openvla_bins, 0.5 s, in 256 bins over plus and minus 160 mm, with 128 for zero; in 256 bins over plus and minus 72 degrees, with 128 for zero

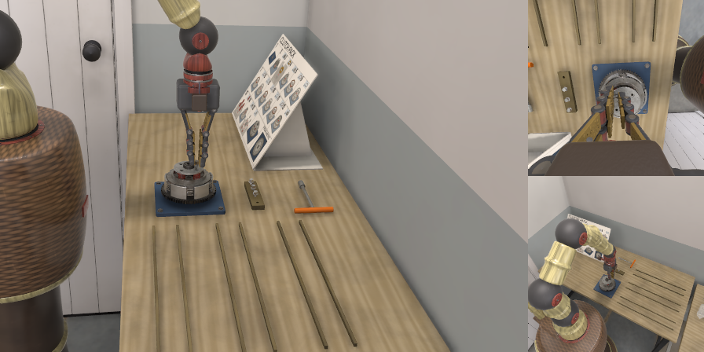R -154 -45 1438, -6 90 43, -98 2 -18, 8. Base. Camera 1544, 6 -90 -44

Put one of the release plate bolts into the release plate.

127 133 130 128 128 128 0 128 128 128
